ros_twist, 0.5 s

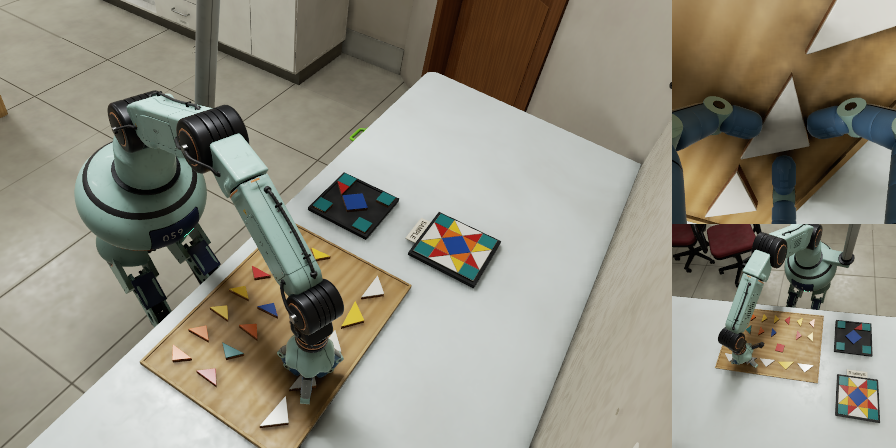R 611 -70 15, -1 0 -100, 98 20 -1, 35, tips 0 -25 132, 22 13 131, -22 13 131. Base. Camera 987 -475 1036, -45 53 -72, 70 71 8

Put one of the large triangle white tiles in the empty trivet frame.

twist: {linear: {x: -0.001, y: 0.000, z: -0.007}, angular: {x: 0.00, y: 0.00, z: 0.00}}
gripper: {position: 0.026}
thumb: {thumb_x: 0.000, thumb_y: 0.011, thumb_z: 0.000}
index: {index_x: -0.012, index_y: -0.007, index_z: 0.001}
middle: {middle_x: 0.011, middle_y: -0.007, middle_z: 0.001}
cmd_vel: {linear: {x: 0.000, y: 0.000}, angular: {z: 0.000}}
